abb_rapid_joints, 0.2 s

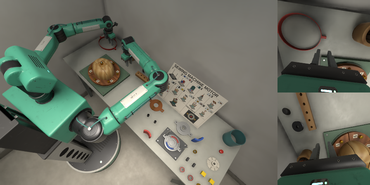R joints 99 19 -100 86 -81 83 -14, 623 -35 151, -1 0 -100, -98 18 1, 28. L joints 86 32 -87 64 86 -89 20, 747 261 105, 0 -1 -100, -22 -97 1, 25. Torso joints 568. Base. Camera 53 -482 1015, 41 24 -88, 57 -82 4
T_ROB_R: MoveAbsJ [98.7,19.3,-100.3,86.3,-81.2,83.3,-14.0], vmax, fine, tool0;
T_ROB_R: g_MoveTo 27.9;
T_ROB_L: MoveAbsJ [85.7,31.7,-86.8,64.3,86.4,-89.0,19.6], vmax, fine, tool0;
T_ROB_L: g_MoveTo 25.4;
Set_torso [568.1];
Set_base [0.0,0.0,0.0];

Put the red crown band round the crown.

T_ROB_R: MoveAbsJ [95.9,23.0,-101.5,81.7,-83.3,81.8,-22.1], vmax, fine, tool0;
T_ROB_L: MoveAbsJ [84.2,29.9,-86.6,61.1,85.1,-87.7,-7.4], vmax, fine, tool0;
Set_base [0.0,-0.1,0.0];
